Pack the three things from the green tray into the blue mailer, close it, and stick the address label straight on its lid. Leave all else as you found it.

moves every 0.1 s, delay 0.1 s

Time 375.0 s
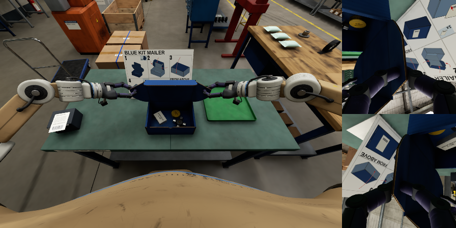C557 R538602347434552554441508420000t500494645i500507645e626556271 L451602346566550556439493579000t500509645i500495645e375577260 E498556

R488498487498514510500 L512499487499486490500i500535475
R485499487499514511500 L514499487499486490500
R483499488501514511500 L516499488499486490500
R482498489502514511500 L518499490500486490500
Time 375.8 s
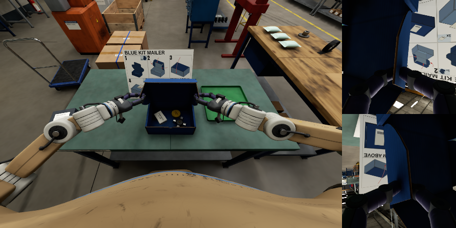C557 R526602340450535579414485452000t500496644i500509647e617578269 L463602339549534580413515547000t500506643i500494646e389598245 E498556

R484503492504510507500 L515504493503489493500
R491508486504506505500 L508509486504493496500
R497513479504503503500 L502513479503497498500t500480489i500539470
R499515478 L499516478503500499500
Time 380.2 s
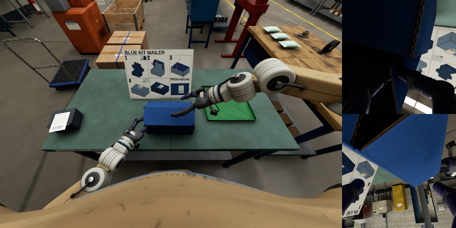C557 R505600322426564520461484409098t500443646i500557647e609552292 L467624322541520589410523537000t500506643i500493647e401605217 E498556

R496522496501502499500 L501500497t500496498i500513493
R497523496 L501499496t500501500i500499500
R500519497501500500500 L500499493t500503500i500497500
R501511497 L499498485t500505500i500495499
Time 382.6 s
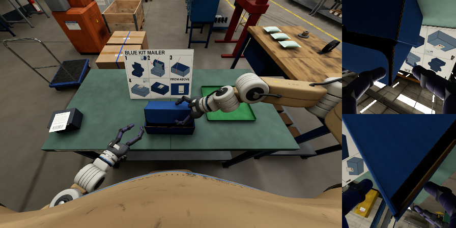C557 R504616325436572527498533406070t500455646i500542646e603557295 L456621306542520589410523537037t500527646i500474646e389596204 E498556

Rt500505500i500491500
R500499499500500500500t500505499i500490499
Rt500506499i500490499
hold
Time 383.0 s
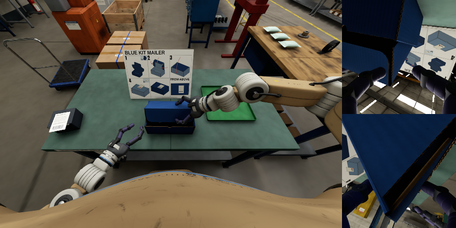C557 R504616325436572527498533406063t500459646i500539646e602557295 L456621306542521589410523537037t500527646i500474646e389596204 E498556

Rt500506499i500491499
R501499499501499500500t500506500i500491499
R501500500504496498500
R501500501506494496500
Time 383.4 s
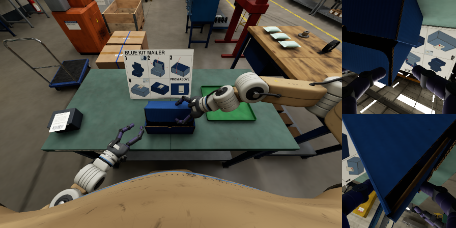C557 R504616325436572527501536407061t500460646i500537646e602557295 L456621306542520589410523537037t500527646i500474646e389596204 E498556

R500500501506494496500t500507499i500492499
R500500501505495497500
Rt500507499i500492499
hold
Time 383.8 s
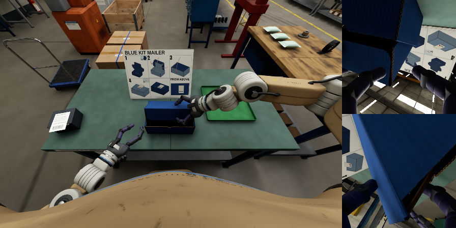C557 R504616326437573528509542410055t500463645i500534646e602556296 L456621306542521589410523537037t500527646i500474646e389596204 E498556

hold
Ri500492499
R500502498502500500500
R500504496504500500500
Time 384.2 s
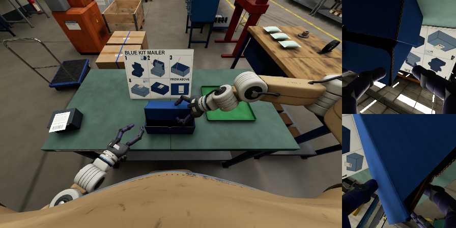C557 R504617326437572529508543410054t500463645i500533646e602556296 L456621306542520589410523537037t500527646i500474646e389596204 E498556

R500506495506499500500
R500508495508499500500t500506500i500494499
R500509495509500500500
R500510494509500500500
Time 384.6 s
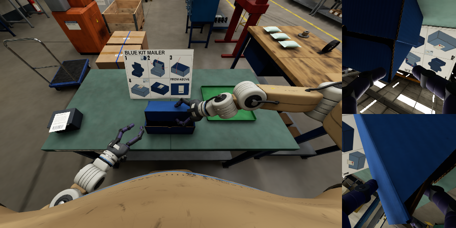C557 R504620325437568537509554416053t500463646i500533646e603561293 L456621306542521589410523537037t500527646i500474646e389596204 E498556

R500509495508500500500
R500509496508500500500
R500508497507500500500
R500506497505500500500
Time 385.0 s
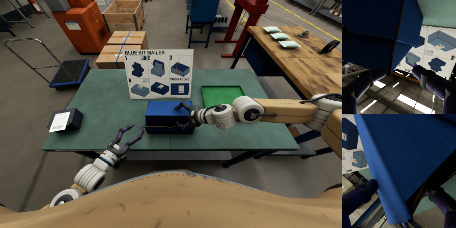C557 R504624324437564544509562422053t500463646i500533646e605567289 L456621306542521589410523537037t500527646i500474646e389596204 E498556

R500503498503500500500
hold
hold
R499500498497499499500t500504499i500496499 L483504495507502506500
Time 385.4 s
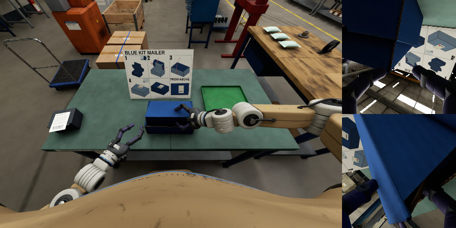C557 R504624323437563545509564423052t500463646i500532646e605569288 L456621306542521589410523537037t500527646i500474646e389596205 E498556

R500499497493499499500t500501500i500499500 L465509490514504512500
R499497496491500499500t500499500i500502500 L452512486518505517500
R499497495490499499500t500498500i500503500 L445512485521504520500
R499496495488499498500t500497500i500503500 L440512485521504523500
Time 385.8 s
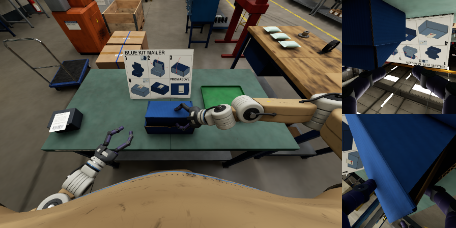C557 R504624322438569537510554416061t500459646i500536646e604565291 L437625301544509589411491545037t500527646i500474646e377585203 E498556

R500496495487500499500t500497500i500506500 L439510487520503524500
R500498494484508502500i500505500 L438508489518502523500
R501501492481516506500i500503500 L438507490515501522500
R501503493480521508500 L438507491512500522500
